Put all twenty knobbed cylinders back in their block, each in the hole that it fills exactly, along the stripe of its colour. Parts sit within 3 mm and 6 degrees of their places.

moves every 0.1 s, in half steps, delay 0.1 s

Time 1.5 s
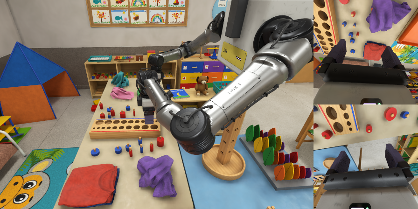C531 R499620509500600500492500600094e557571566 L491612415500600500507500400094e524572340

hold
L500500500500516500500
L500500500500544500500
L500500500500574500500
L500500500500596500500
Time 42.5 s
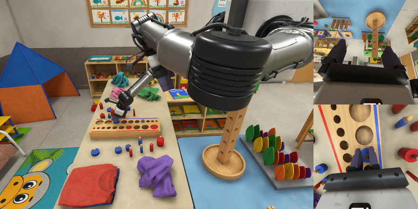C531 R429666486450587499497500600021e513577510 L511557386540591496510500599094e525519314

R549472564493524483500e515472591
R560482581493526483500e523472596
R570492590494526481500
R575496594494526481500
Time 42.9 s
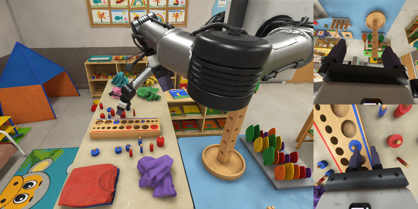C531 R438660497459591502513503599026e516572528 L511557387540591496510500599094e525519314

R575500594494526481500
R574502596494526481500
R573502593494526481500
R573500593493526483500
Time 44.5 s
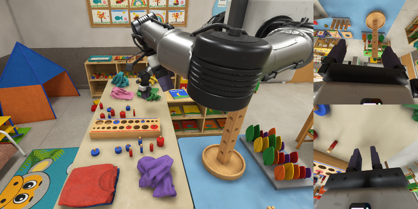C531 R478660548500600500566500575026e539562563 L511557387540591496510500599094e525520314

hold
B499500503
B498500511
B495500523
B492500536
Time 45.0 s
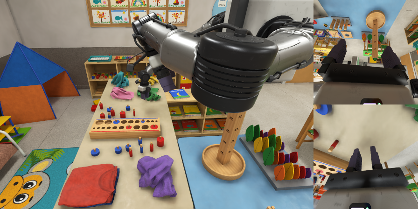C531 R476660546500600500564500577026e538562562 L512557385540591497508500600094e527520313

B489500548
B487501558
B484502566
B483502573
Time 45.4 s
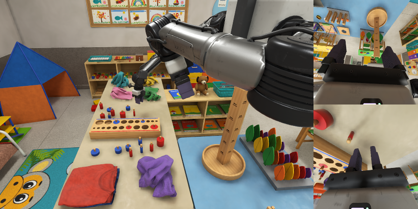C531 R466660528500600500553500585026e527562553 L525557373540592503494500600094e547520305

B482503579
B481505582
B481506582
B482507581
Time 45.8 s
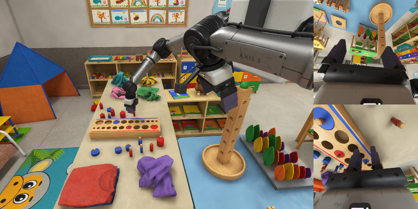C531 R457660494500600500532500595026e510562534 L548557357539592512472500596094e584520295

B484508577
B485508572
B487507565
B489507557
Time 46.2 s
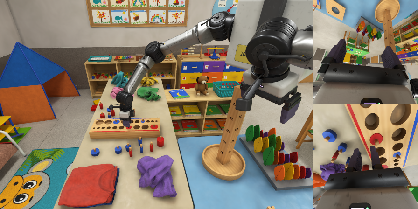C531 R455660459500600500511500599026e498562509 L574557345535592520452500588094e623520293

B492507546
B494505534
B496503522
hold
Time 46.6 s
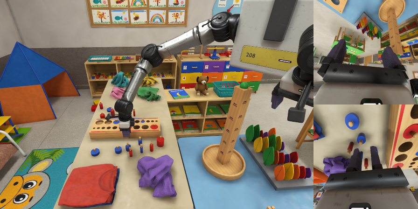C531 R458660440500600500500500600026e494562491 L589557340533592523442500581094e648520295

hold
hold
hold
hold
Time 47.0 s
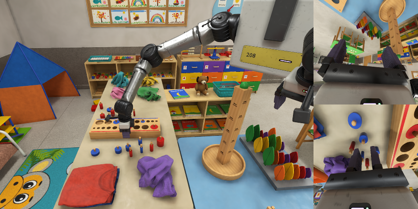C531 R458660438500600500498500600026e494562489 L591557340532591524441500581094e650520295

hold
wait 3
L500504500
R500498500e499502504 L500508500e500508500
Re498504508 L500512500e500512500
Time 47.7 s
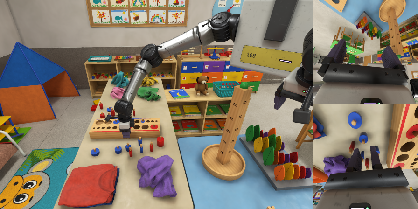C531 R458660438500600500498500600026e494562489 L591557340532591524441500581094e650520295

Re497506510 L500514500e500516500
Re497508510 L500518500e500518500
Re496510511 L500522500e500524500
Re496510513 L500526500e500526500
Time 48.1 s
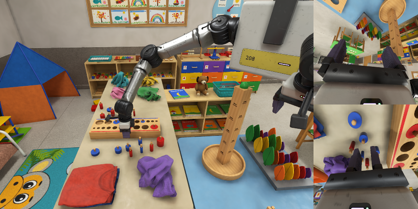C531 R458660438500600500498500600026e493563491 L591561340532591524441500581094e650523295

Re496512513 L500528500e500530500
Re498514514 L500532500e500532500
Re497516516 L500536500e500536500
Re497516516 L500540500e500538500
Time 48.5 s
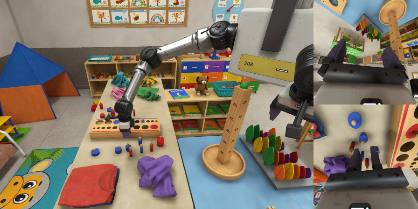C531 R458660438500600500498500600026e492565494 L591566340532591524441500581094e650529295

Re497518516 L500540500e500540500
Re499518516 L500542500e500542500
Re499520516 L500544500e500542500
Re499520516 L500546500e500544500
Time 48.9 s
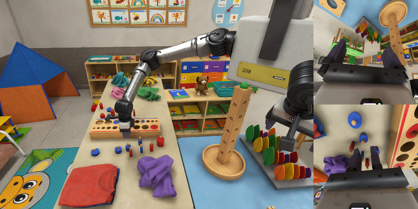C531 R458660438500600500498500600026e492569497 L591576340532591524441500581094e650537295

Re499522515 L500548500e500546500
Re499520515 L500544500e500542500
Re499520515 L500542500e500540500
Re499522515 L500542500e500542500
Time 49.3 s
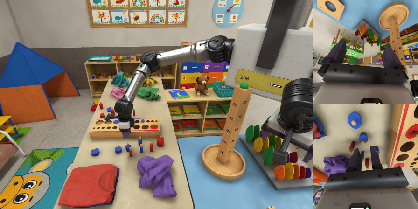C531 R458660438500600500498500600026e492573500 L591585340532591524441500581094e650546295

Re499524515 L500542500e500544500
Re499526515 L500544500e500546500
Re501528515 L500546500e500548500
Re502530513 L500546500e500546500
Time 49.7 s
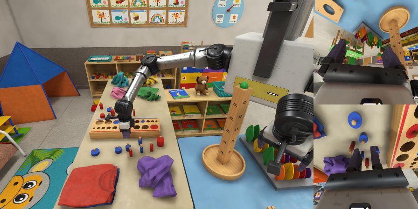C531 R458660438500600500498500600026e492578503 L591594340532591524441500581094e650555295

Re503528511 L500546500e500544500
Re501524509 L500540500e500540500
Re501522509 L500538500e500536500
Re499524508 L500536500e500536500
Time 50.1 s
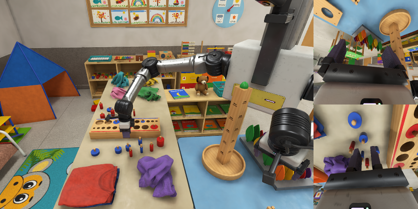C531 R458660438500600500498500600026e492583506 L591603340532591524441500581094e650564295

Re501526509 L500536500e500538500
Re501526509 L500534500e500536500
Re501526509 L500530500e500534500
Re500526506 L500528500e500532500
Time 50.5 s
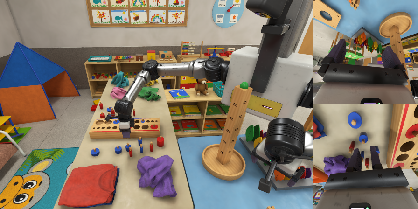C531 R458660438500600500498500600026e492588508 L591610340532591524441500581094e650572295

L500524500e500528500
Re501516504 L500522500e500522500
R500502500 L500518500e500516500
L500516500e500514500
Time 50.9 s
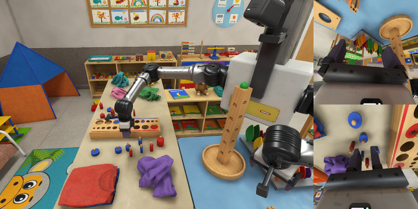C531 R458660438500600500498500600026e493593509 L591615340532592524441500581094e650577295

L500510500e500510500
L500508500
hold
hold
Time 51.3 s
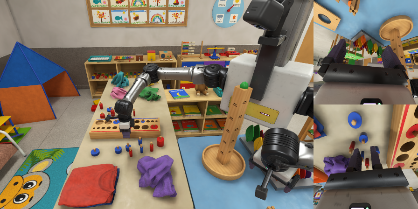C531 R458660438500600500498500600026e493594509 L591617340532591524441500581094e650580295

hold
R499504496500498500500
R500508494
R501516490500498500500
R501524492
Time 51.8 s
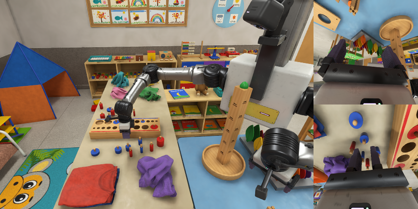C531 R458661437500600500497500600026e492594509 L591617340532591524441500581094e650580295

R500534494
R501542496500500500493
R503548499
R500550500
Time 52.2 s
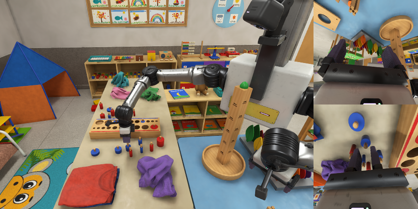C531 R458668435500600500497500600026e492597506 L591617340532591524441500581094e650580295

R500548500
R500540500
R500524500
hold
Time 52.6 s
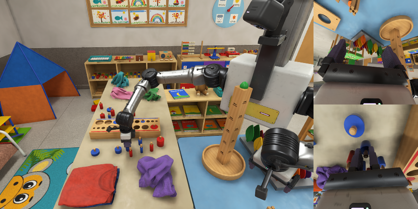C531 R458677436500600500497500600019e491601504 L591617340532591524441500581094e650580295

hold
R500500500500500500481
hold
hold
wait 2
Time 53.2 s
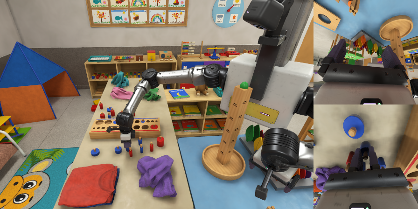C531 R458678436500600500497500600016e491601504 L591617340532591524441500581094e650580295

hold
R500498500
R500488500
R501474503
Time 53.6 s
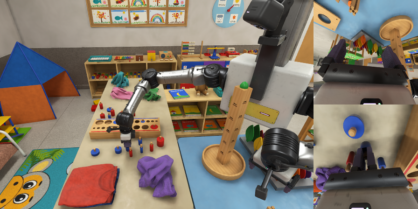C531 R458678436500600500497500600011e491601504 L591617340532591524441500581094e650580295

R502458513
R503446528
R507444549
R511448569
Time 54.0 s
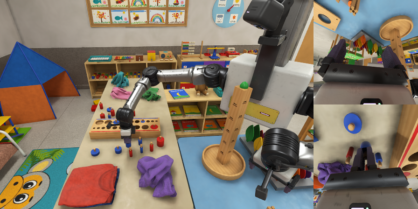C531 R458670438500600500497500600011e492597508 L591617340532591524441500581094e650580295

R515458585
R517468592
R519480597
R518488599
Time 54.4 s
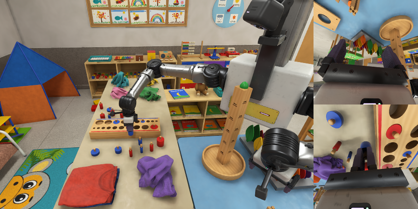C531 R461661452500600500497500600011e499589522 L591617340532591524441500581094e650580295

R517494598
R517498592
R515500583
R513504571
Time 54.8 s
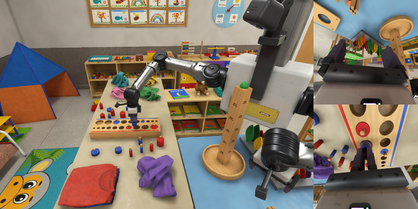C531 R465659474500600500497500600011e509580534 L591617340532591524441500581094e650580295

R509506556
R506508540e520492517
R504510520
R502510507
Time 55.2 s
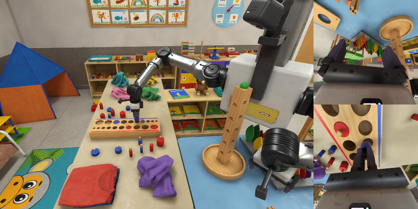C531 R467660486500600500497500600011e515576540 L591617340532591524441500581094e650580295

R500508500
hold
hold
hold
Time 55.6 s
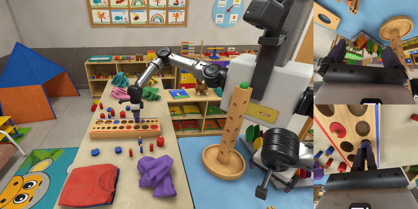C531 R467662487500600500497500600011e515576540 L591617340532591524441500581094e650580295

hold
R500504500
R500508500
R500512500
R500514500
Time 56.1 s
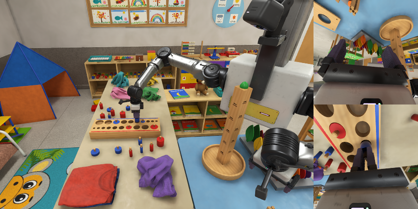C531 R467663487500600500497500600011e515576540 L591617340532591524441500581094e650580295

R500520500
R500524500
R500524500
R500520500
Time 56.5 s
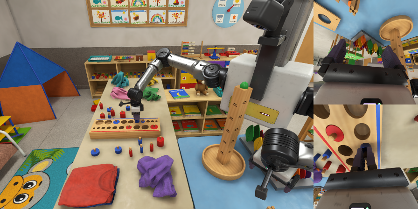C531 R467667487500600500497500600011e514578539 L591617340532591524441500581094e650580295

R500518500
R500518500500500500510
R500512500500500500509
R500504500
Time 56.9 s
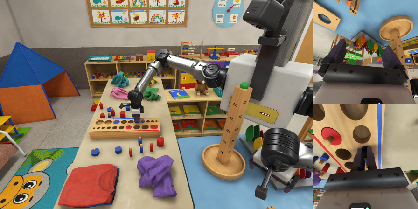C531 R467671487500600500497500600011e512579537 L591617340532591524441500581094e650580295

hold
R500496500500500500506
R500488500
R497476501
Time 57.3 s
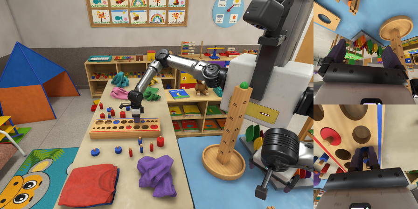C531 R467671487500600500497500600020e512579537 L591617340532591524441500581094e650580295

R487470513
R474470527
R455478547
R445486558
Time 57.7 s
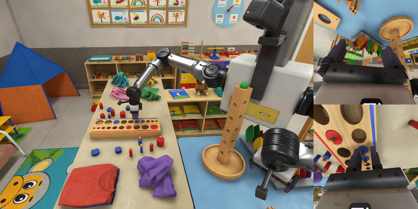C531 R464666490500600500497500600026e514577539 L591617340532591524441500581094e650580295

R437492566
R434496567
R435500565502500501500
R439500564
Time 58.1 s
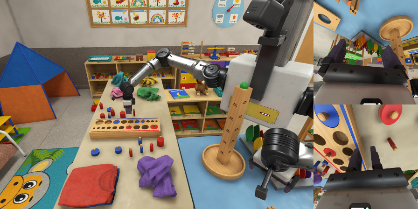C531 R450663504500600499497501600026e514577538 L591617340532591524441500581094e650580295

R445502558
R452502550
R462504538
R472504529
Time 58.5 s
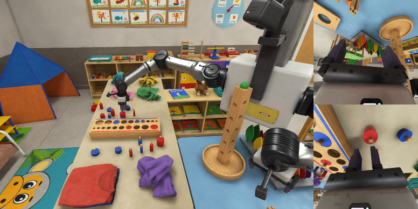C531 R441664514500600500497500600026e510581535 L591617340532591524441500581094e650580295

R484506518
R491508508
hold
R500504500
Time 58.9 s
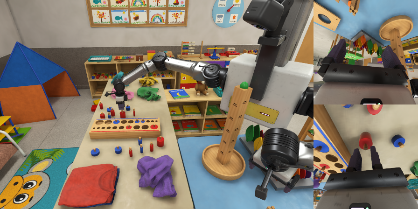C531 R436665518500600500497500600026e508583533 L591617340532591524441500581094e650580295

hold
hold
hold
R500506500
R500512500
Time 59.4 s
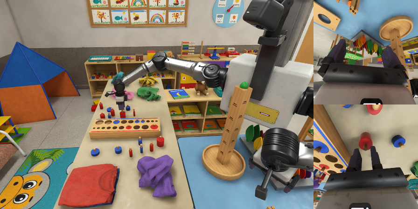C531 R436665518500600500497500600026e508583533 L591617340532591524441500581094e650580295

R500518500
R500522500500500500493
R500524500
R500524500
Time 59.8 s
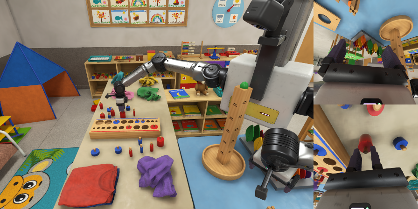C531 R436669518500600500497500600026e507584532 L591617340532591524441500581094e650580295

R500520500
R500516500
hold
R500504500
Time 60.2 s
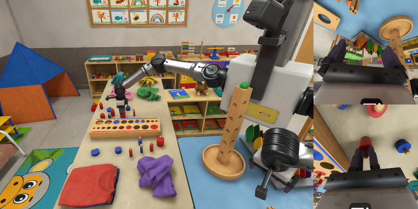C531 R436673518500600500497500600019e506586531 L591617340532591524441500581094e650580295

hold
R500500500500500500481
hold
hold
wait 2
